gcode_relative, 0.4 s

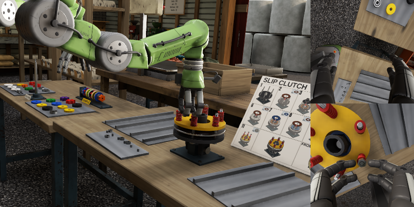R 474 -333 978, 0 0 -100, -77 -64 0, 24, tips 18 -20 131, 18 20 130, -18 19 130, -18 -19 130. L 645 348 1035, 0 0 -100, 100 -3 0, 126, tips 19 74 147, 18 -74 147, -18 -74 146, -18 74 147. Base. Camera -482 -799 1250, 83 52 -22, 54 -84 6

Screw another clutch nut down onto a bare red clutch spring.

T1 G91 G1 X-5.5 Y-10.9 Z0.3 A0.3 B0.4 C41.1 S24.5
